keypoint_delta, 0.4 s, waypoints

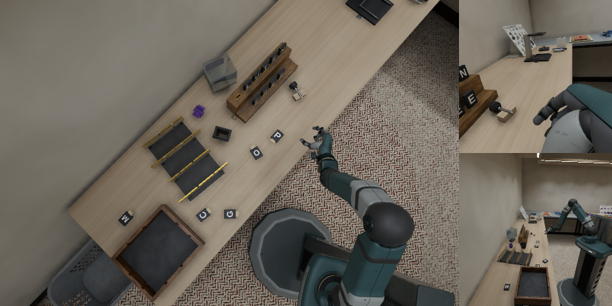R 332 1089 289, -51 67 54, 72 0 69, 40, tips 15 9 124, 15 85 126, 7 44 74. Base. Camera 1221, 0 98 19, 100 0 0

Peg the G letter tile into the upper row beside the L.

R498501500504500504498500497t500500500i500500499m500500500 B498500523
